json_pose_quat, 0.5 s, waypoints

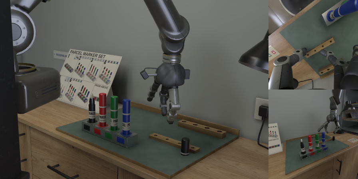R 402 -352 147, 5 4 -100, 87 50 7, 45, tips 0 -35 176, 30 124 157, 0 33 178, -30 125 157. Base. Camera -653 -564 480, 93 29 -23, 31 -95 2
{"arm": {"position": [0.402, -0.352, 0.147], "rotation": [0.013, 0.500, 0.865, 0.031], "gripper": 0.045, "thumb": [0.000, -0.035, 0.176], "index": [0.030, 0.124, 0.157], "middle": [0.000, 0.033, 0.178], "ring": [-0.030, 0.125, 0.157]}, "base": [0.000, 0.000, 0.000]}

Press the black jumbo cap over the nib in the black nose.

{"arm": {"position": [0.392, -0.417, 0.099], "rotation": [0.015, 0.500, 0.865, 0.027], "thumb": [0.000, -0.035, 0.175], "middle": [0.000, 0.034, 0.178]}}
